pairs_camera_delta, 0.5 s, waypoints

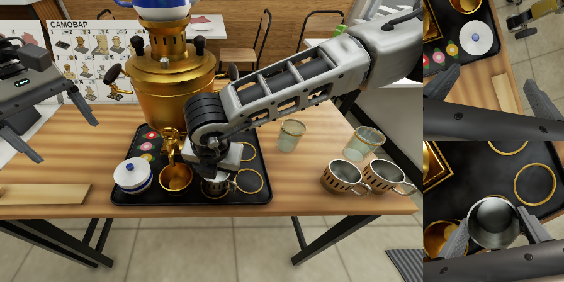R 9 73 444, 7 50 86, 96 19 -19, 72. L -276 -9 349, 22 76 61, -49 63 -61, 100. Base. Head 0 46. Camera 440, 0 -69 -72

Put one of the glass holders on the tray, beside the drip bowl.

R: position x=+0 y=+9 z=+9 rotation rx=+0.1 ry=-0.2 rz=+0.2 grip=-13 | L: position x=+0 y=+0 z=+0 | base forward=+0 left=+0 turn_left=+0.0
